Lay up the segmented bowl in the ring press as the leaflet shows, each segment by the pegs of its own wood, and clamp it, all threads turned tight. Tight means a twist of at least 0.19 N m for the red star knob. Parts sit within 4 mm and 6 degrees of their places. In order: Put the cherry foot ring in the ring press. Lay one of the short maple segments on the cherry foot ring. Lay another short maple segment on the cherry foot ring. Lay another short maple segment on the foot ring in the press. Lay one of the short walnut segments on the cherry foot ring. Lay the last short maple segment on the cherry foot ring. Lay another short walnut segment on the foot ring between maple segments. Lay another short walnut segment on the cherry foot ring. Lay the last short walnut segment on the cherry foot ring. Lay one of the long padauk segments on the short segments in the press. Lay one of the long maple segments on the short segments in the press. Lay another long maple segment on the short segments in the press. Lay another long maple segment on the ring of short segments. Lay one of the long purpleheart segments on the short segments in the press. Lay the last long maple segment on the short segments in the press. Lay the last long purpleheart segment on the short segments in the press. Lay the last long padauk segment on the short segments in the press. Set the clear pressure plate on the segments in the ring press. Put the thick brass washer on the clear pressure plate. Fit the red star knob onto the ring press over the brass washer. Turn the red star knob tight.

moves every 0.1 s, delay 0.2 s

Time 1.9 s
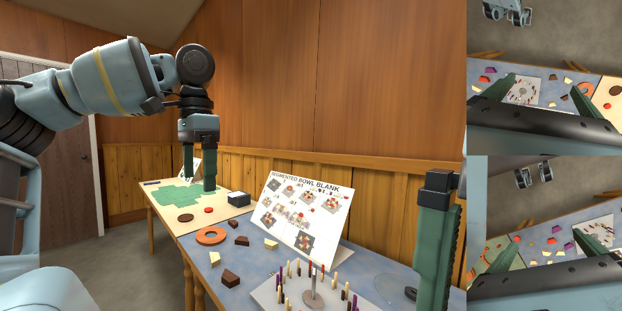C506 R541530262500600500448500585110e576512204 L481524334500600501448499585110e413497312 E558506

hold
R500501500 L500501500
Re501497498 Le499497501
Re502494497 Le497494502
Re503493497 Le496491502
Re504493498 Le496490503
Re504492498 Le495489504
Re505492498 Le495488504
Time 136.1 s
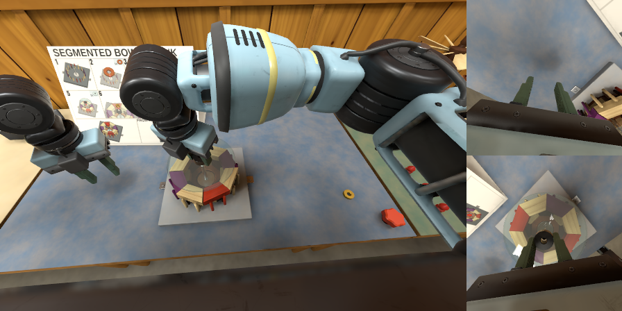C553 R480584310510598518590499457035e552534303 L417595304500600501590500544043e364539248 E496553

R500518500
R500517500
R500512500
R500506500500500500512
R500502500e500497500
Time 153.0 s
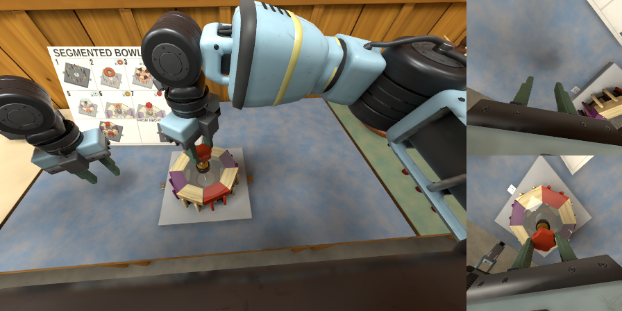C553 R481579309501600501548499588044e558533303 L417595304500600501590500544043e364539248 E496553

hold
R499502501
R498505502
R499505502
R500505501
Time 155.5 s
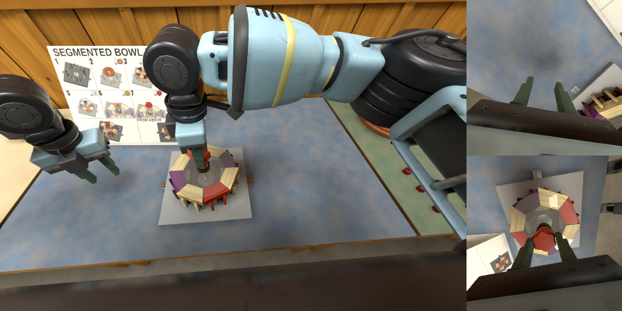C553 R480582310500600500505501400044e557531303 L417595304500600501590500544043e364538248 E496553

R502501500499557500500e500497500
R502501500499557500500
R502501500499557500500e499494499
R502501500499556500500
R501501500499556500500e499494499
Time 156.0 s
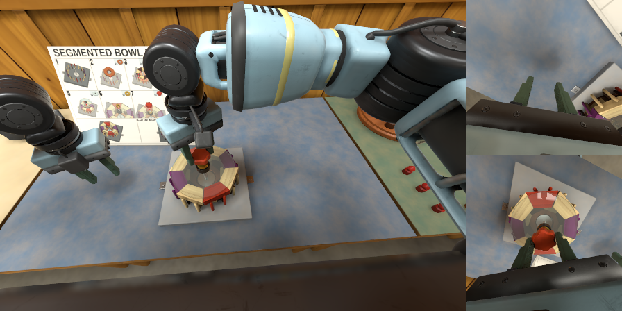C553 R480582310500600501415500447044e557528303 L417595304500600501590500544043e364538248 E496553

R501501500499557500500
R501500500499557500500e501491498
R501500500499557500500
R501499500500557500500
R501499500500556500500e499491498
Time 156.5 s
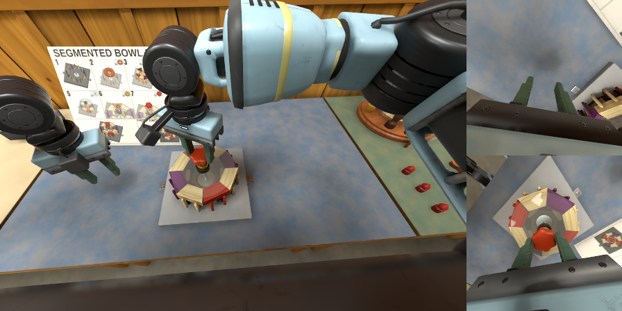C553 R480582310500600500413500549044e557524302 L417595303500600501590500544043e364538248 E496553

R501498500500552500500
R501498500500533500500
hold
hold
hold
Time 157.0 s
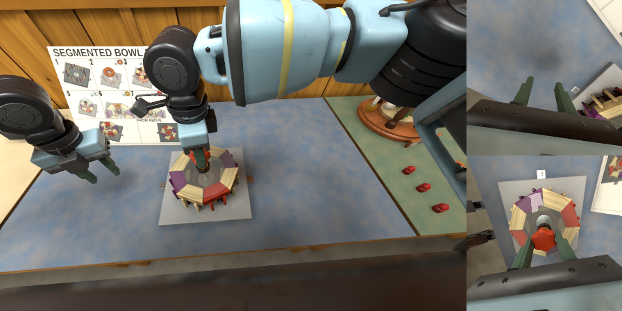C553 R480582310500600500477500597044e557521301 L417595304500600501590500544043e364538248 E496553

R501499500500475500510
R501500500500450500508e500507502
R500501500500441500500
R499501500500441500500e501506501
R500501500500441500500
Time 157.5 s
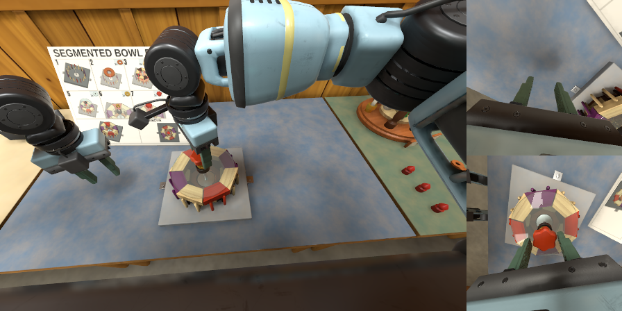C553 R481582310500600500435500576052e557523301 L417595304500600501590500544043e363539248 E496553

R500500500500441500500
R500499500500441500500e501505501
R500500500500441500500
R500500500500441500500
R500501500500441500500e500506501
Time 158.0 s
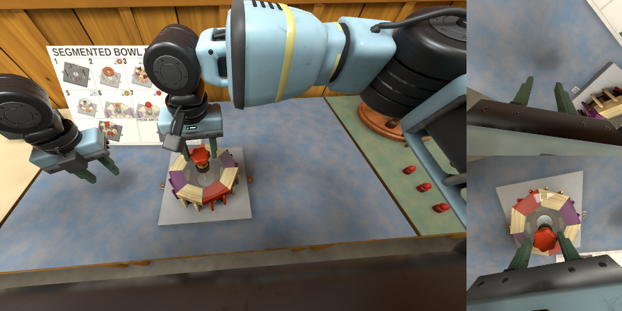C553 R481582310500600500403500474052e557526302 L417594303500600501590500544043e363538248 E496553

R500500500501442500500
R500500500501442500500
R500500500500441500500e500506501
R500500500500441500500
R500500500500441500500e500502500
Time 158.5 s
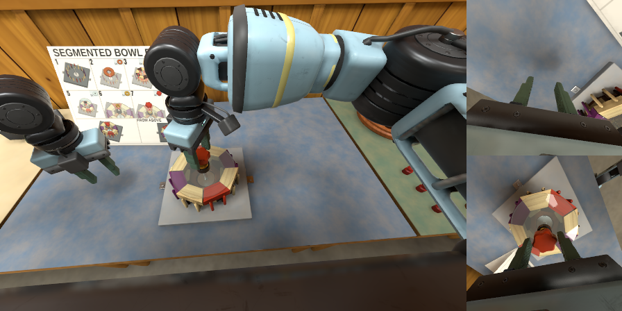C553 R481582310500600500480500402052e557530303 L417595304500600501590500544043e364538248 E496553

R500500500500441500500
R499500500500441500500
R500502500500441500500
R500500500500441500500e501501500
R500500500500442500500
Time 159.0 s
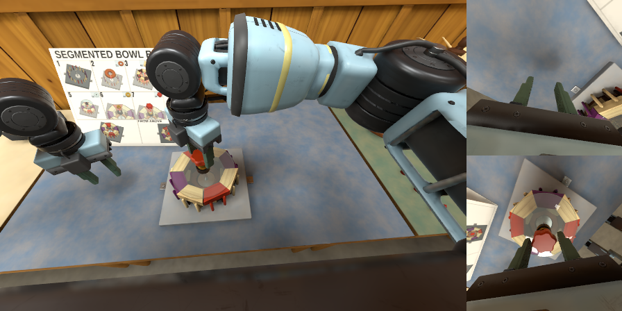C553 R480584310500600500580500440052e557534303 L417596304500600501590500544043e364539248 E496553

R500499500501442500500
R500500500500444501500
R500500500500451500500e501500500
R500500500500463500460
R500499500500491500460
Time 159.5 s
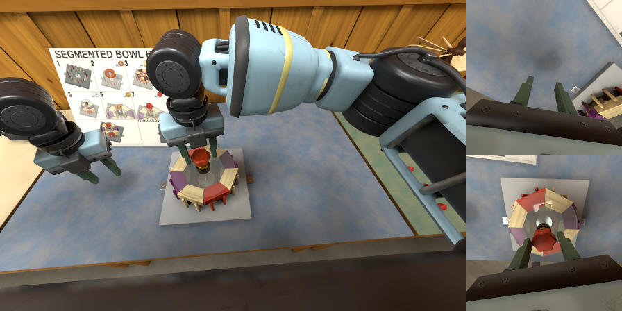C553 R481584310500600500591500541052e557536304 L417596304500600501590500544043e364539248 E496553

R500500500500520500460
R501500501500541500490
R501500501500552500490e502496500
R501500501500557500490
R501500501500559500500
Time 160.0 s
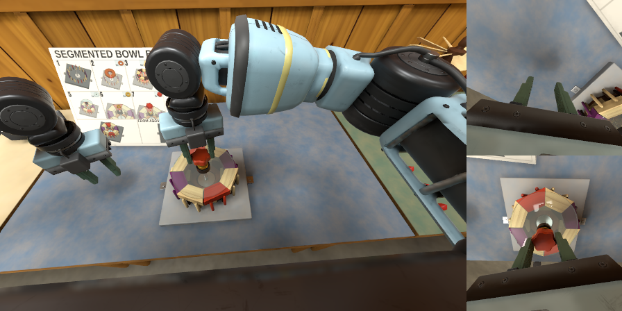C553 R480583310500600500598500521043e557536304 L417596304500600501590500544043e364538248 E496553

R501500501500559500500e501494499
R501500501500559500500 Le499500499
R501500501500560500500e499496500
R501500501500560499500
R502500500499559500500e502492499
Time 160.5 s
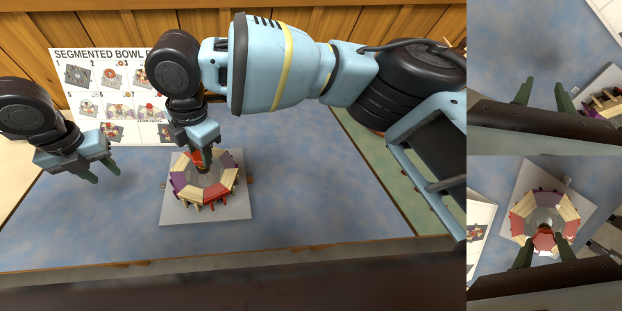C553 R480582310500600500563501423043e557533303 L417595304500600501590500544043e364538248 E496553

R502500500499559500500
R502500500499559499500
R502500500499560499500
R502500500499560499500e500492499
R502500500499560500500
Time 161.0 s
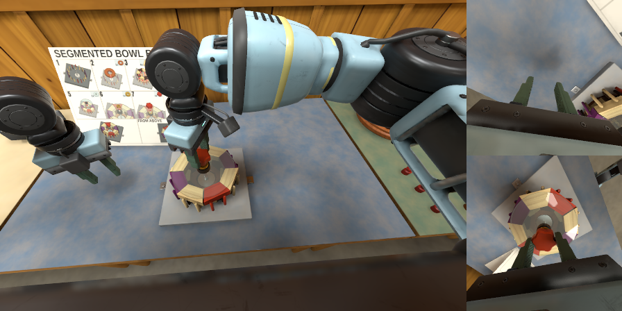C553 R480583310500600501459501409043e557531303 L417596304500600501590500544043e364538248 E496553

R502500500499559500500
R502500500499560500500e500493499 Le500500501
R501500500499560500500
R501500500499559500500
R501500500499559500500e501490498
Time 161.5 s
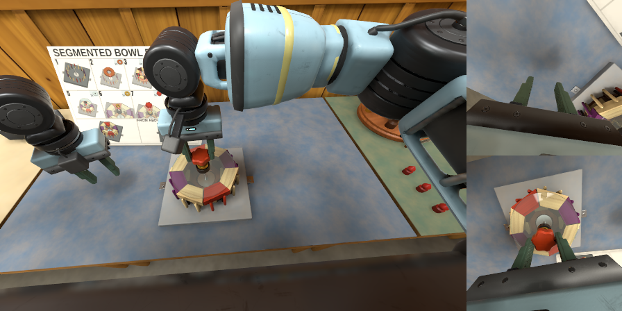C553 R480582310500600501400500498043e557526302 L417595303500600501590500544043e364537248 E496553

R501500500500559500500 Le501503501
R501500500500560500500
R501500500500558500500
R501500500500539500500
R501500500500516500500
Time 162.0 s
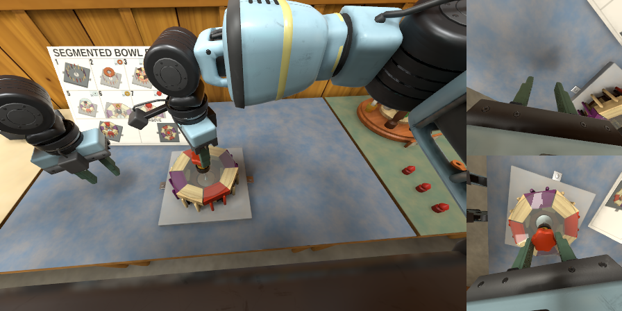C553 R480583310500600500454500589043e557523301 L417595304500600501590500544043e364539248 E496553

hold
hold
R501500500500475500510e501500500
R501500500500450500509
R500500500500440500500
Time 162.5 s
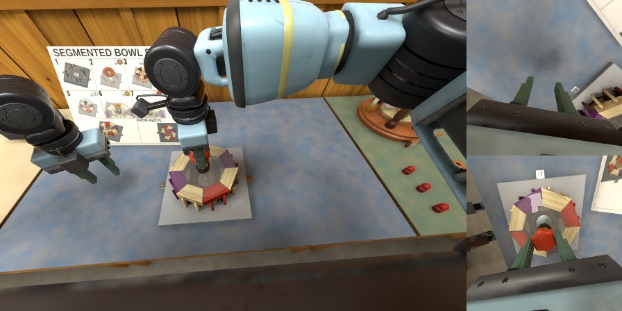C553 R480583310500600500473500596043e557522301 L417595304500600501590500544043e364539248 E496553

R500500500500440500500e501509502
R500500500500441500500
R500500500500442500500e500505501
R500500500500441500500
R500500500500441500500
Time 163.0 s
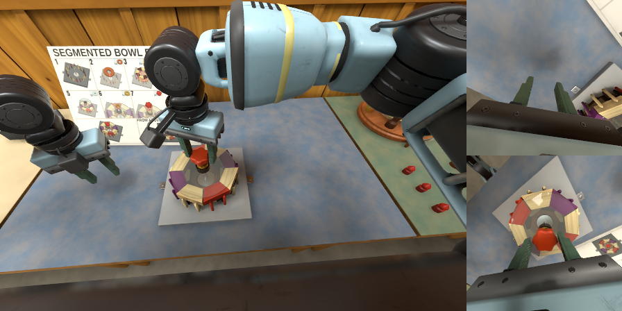C553 R481583310500600500402500519052e557526302 L417595304500600501590500544043e364538248 E496553

R500501500500441500500e500507501
R500500500500441501500
R500500500500441500500e500503501
R500500500501441500500
R499500500500441500500
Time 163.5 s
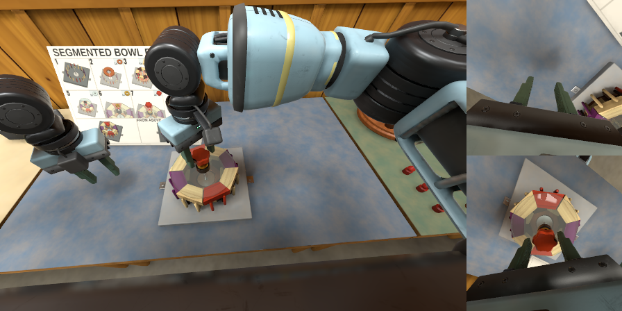C553 R481582310500600500440500420052e557529303 L417595303500600501590500544043e364538248 E496553

R500500500500441500500e499506501
R500500500500441500500 Le501498501
R500500500500441500500
R499500500500441501500
R500501500500441500500e501503500
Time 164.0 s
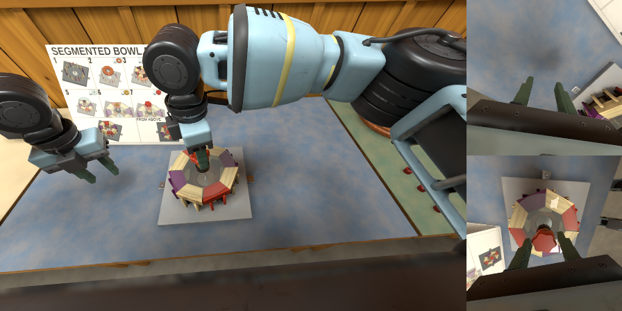C553 R481582310500600500546500411052e557531303 L417594303500600501590500544043e364538248 E496553

R500499500501441500500
R500500500500442500500
R500502500500443500500
R500500500500444501500e502500500
R500500499500451500500 Le499503499
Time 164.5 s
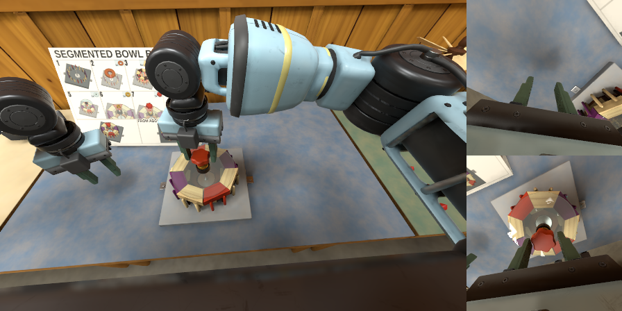C553 R480584310500600500600500501052e557535303 L417596304500600501590500544043e364538248 E496553

R500499500500463500460
R500500500500491500460
R500499501500520500460
R501500501500541500490
R501500501501552500490e500496500
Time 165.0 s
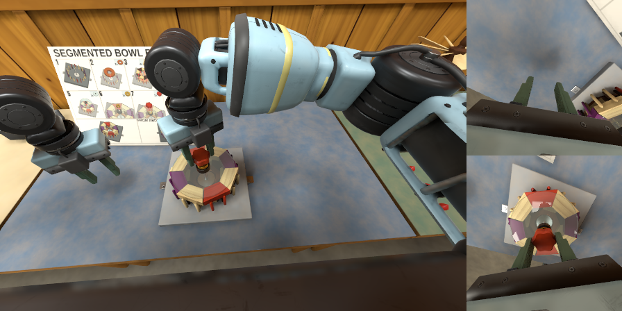C553 R480583310500600500585500553043e557536303 L417595304500600501590500544043e364539248 E496553

R501500501500557500490
R501500501500559500500e500495500
R501500501500560499500 Le500499500
R501500501500560499500
R502500501500560500500
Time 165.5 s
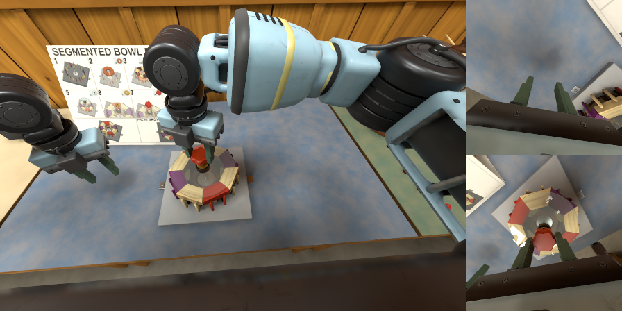C553 R480582309500600500591500458043e557533303 L417594303500600501590500544043e364538248 E496553

R502500501500560499500
R502500501499560499500e501493499
R502500500499560500500
R502500500499560499500
R502500500499560499500e500494500
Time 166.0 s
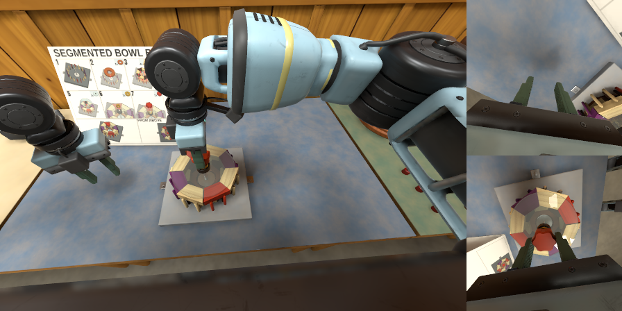C553 R480583310500600501502501400043e557532303 L417595304500600501590499544043e364539248 E496553

R502500500499560500500
R502500500499560500500
R502500500499560500500e501493499
R502500500499559500500
R502500499499560500500
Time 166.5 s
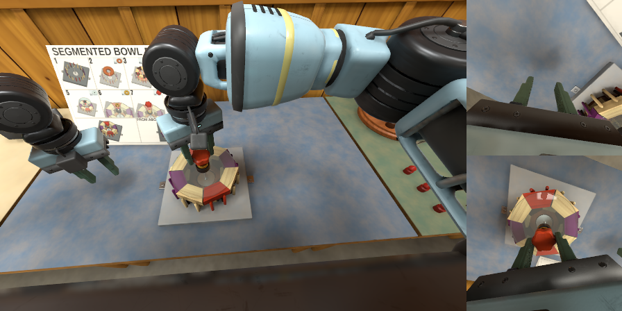C553 R480582310500600501411500455043e557528302 L417594303500600501590500544043e364538248 E496553

R501500499500560500500e500494499
R501500499500560500500e499490498
R501500500500560500500
R501500500500559500500
R501500500500558500500e499491498
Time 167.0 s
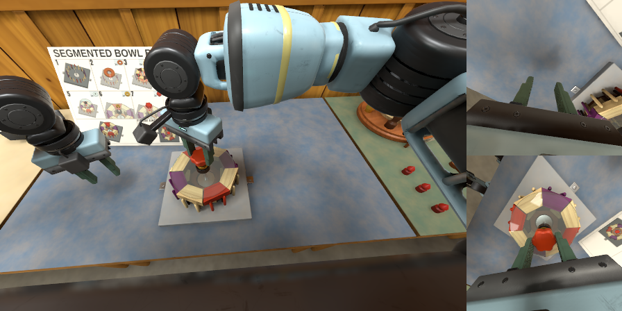C553 R480583310500600500420500560043e557525302 L417595303500600501590500544043e364538248 E496553

R501500500500539500500
R501500500500516500500
hold
hold
R501500500500475500510
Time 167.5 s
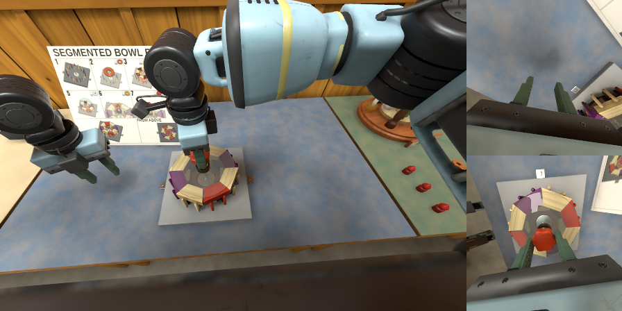C553 R480583310500600500477500597043e557522301 L417595304500600501590500544043e364538248 E496553

R501500500500450500509e500507502
R500500500500441500500
R499500500500441500500e499505501
R500501500500441500500
R500499500500441500500
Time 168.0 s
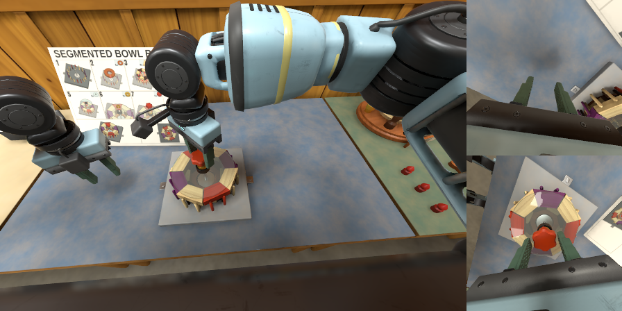C553 R481584310500600500420500559052e557525302 L417595304500600501590500544043e363539248 E496553

R500500500500441500500e501506501
R500500500500441500500
R500500500500441500500
R500500500500441500500e500506501
R500500500500441500500
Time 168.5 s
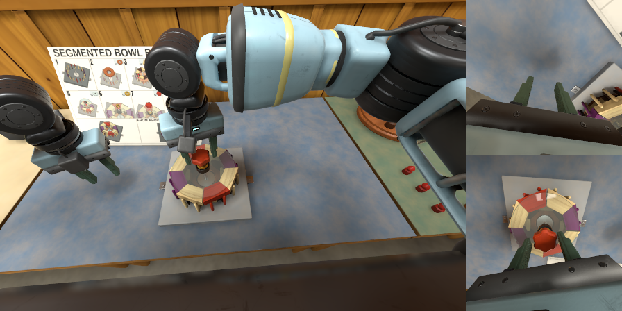C553 R481583310500600500411500454052e557528303 L417595304500600501590500544043e364538248 E496553

R500500500500441500500e501502500
R500500500500441500500
R499500500500441500500
R500501500500441500500
R500500500500441500500e500503501
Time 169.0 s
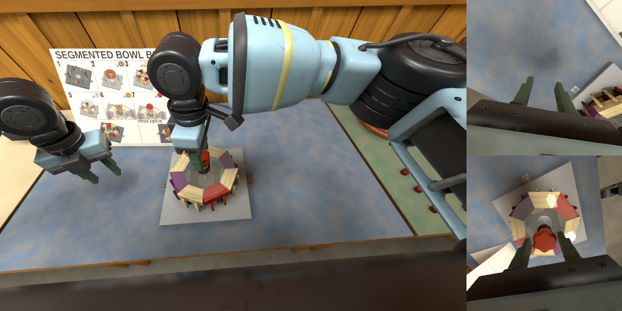C553 R481584310500600500502500400052e557532303 L417596304500600501590500544043e364539248 E496553

R500500500500441500500
R500499500500441500500e501502500
R499498500501441501500
R500501500500441500500
R501502500500442500500e501503500
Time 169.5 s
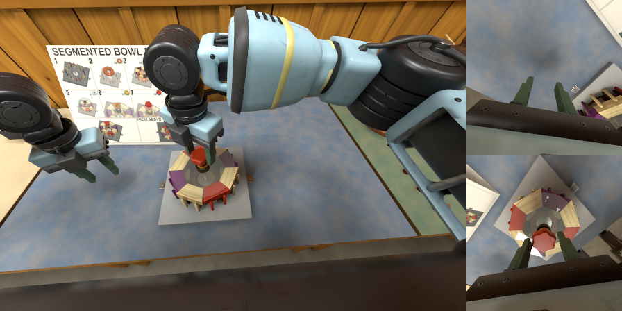C553 R481582310500600500591500458052e557534303 L417594304500600502590499544043e364539248 E496553

R500500500500445501500
R500500500500452500500
R500501500500463500460
R499499500500491500460
R500500500500520500460
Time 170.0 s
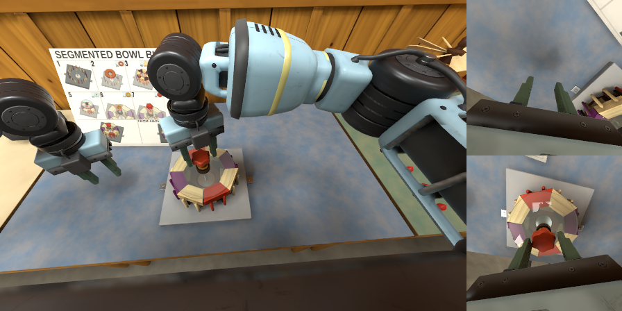C553 R480584310500600500584500554052e557537304 L417596304500600501590500544043e364539248 E496553

R501500501500541500490e502494500
R501500501500552499490
R501500501500556499490
R501500501500557500500
R501500501500557499500e499496500
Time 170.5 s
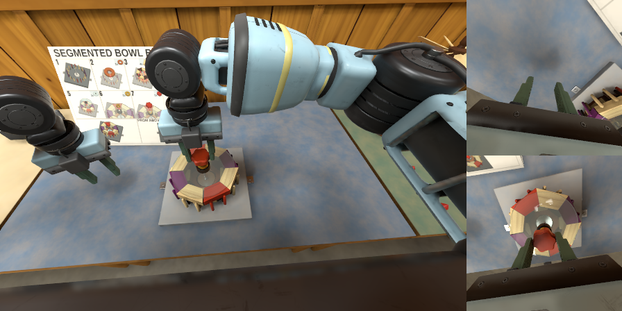C553 R480583310500600500600500501044e557535303 L417595304500600501590500544043e364539248 E496553

R501500501500558499500
R501500501500559499500e501493499
R502500501500560499500
R502500500500559499500
R502500500499560499500e500494499
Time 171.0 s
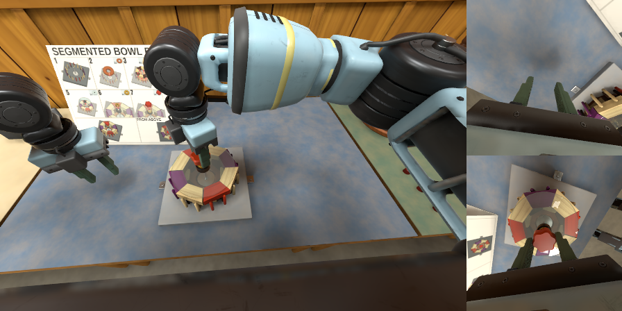C553 R480583310499600500547501412044e557533303 L417594304500600502590499544043e364539248 E496553

R502500500499559499500
R502500500499559499500
R502500500499559500500e500496500
R502500500499560500500
R502500500499560500500e500494500
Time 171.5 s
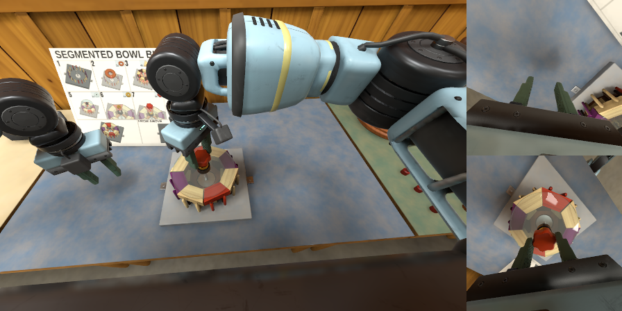C553 R480584310500600501441501419044e557532303 L417596304500600501590500544043e364539248 E496553

R502500500499559500500
R501500500499559500500e500493499 Le500498500
R501500500499559500500
R501500500499559500500e501491498
R501500500500560500500
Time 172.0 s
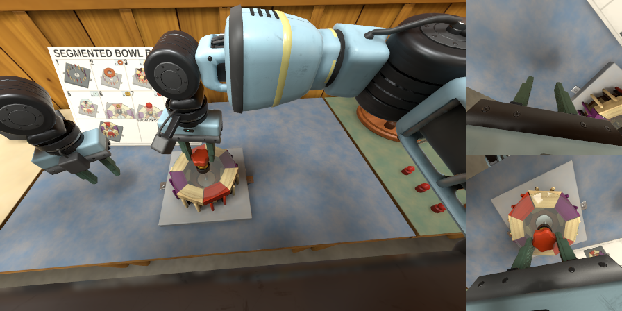C553 R480584310500600501402500518044e557528302 L417595304500600501590500544043e364539248 E496553

R501500500500559500500
R501500500500558500500
R501500500500541500500e501491498
R501500500500518500500
hold
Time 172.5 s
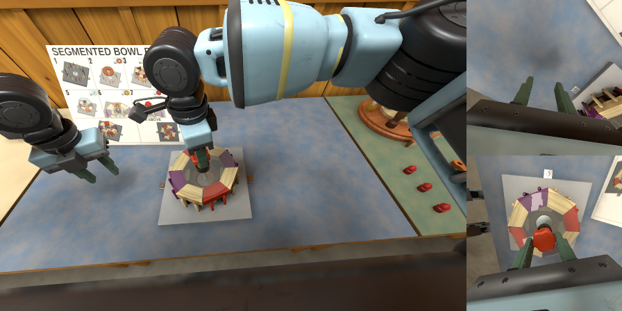C553 R480583310500600500469500595044e557523301 L417594303500600501590500544043e364538248 E496553

hold
R501500500500475500510
R501500500500450500508
R501500500500441500500e499508502
R500500500500440500500
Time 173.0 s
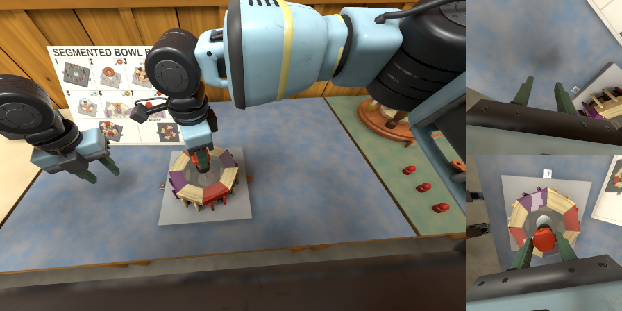C553 R481583310500600500454500589052e557523301 L417595303500600501590500544043e364538248 E496553

R499500500500441500500
R499500500500441500500e499506501
R500500500500441500500
R500500500500441500500
R500500500500441500500e500506501
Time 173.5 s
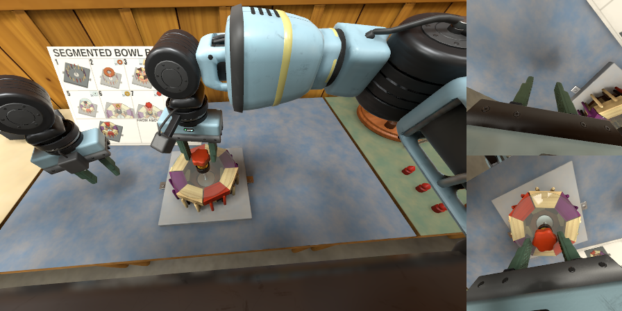C553 R480583310500600500400500496052e557528302 L417595304500600501590500544043e364538248 E496553

R500500500500441501500
R500500500500442501500e501502501
R500500500501441500500
R500499500501441500500
R500500500500441500500e499504500
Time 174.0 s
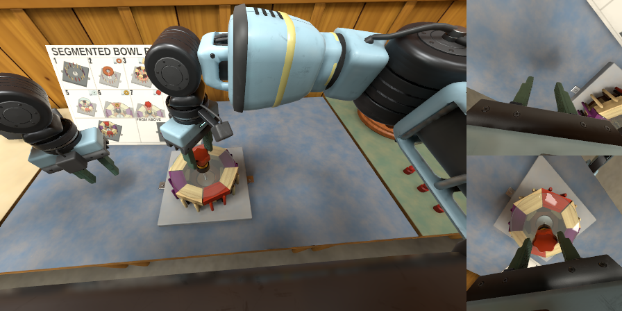C553 R481582310500600500459500409052e557529302 L417594303500600501590500544043e363537247 E496553

R500501500500441500500
R499501500500441500500
R500502499500442500500e499506501
R500498500501441500500
R501499500501442500500e501500500
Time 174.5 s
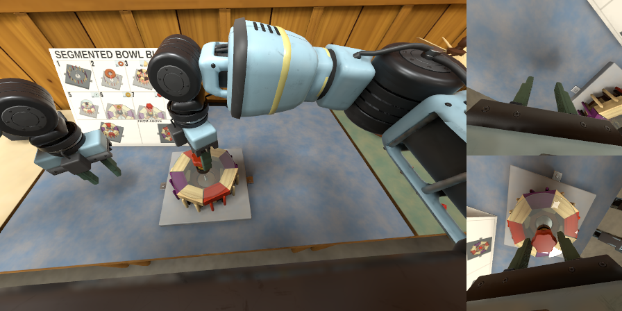C553 R480585310500600500564500423052e557535303 L417596304500600501590500544043e364538248 E496553

R500500500500443500500
R500501500500444500500
R500501500500444500500
R500499500500451500500e501499500
R500500500500461500460
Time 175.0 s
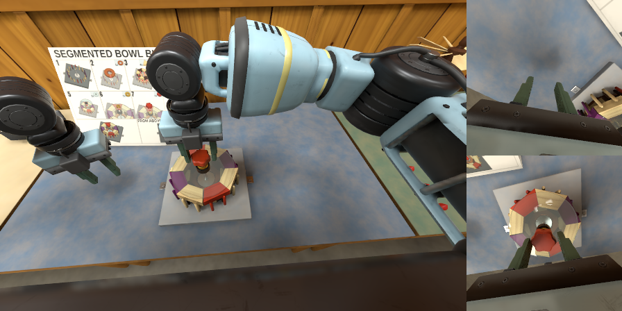C553 R481584310500600500598500521052e557536303 L417596304500600501590500544043e364538248 E496553

R500500500500488500460
R500500500500518500460
R501500501500539500490
R501500501500549500490e500497500
R501500501500553500490
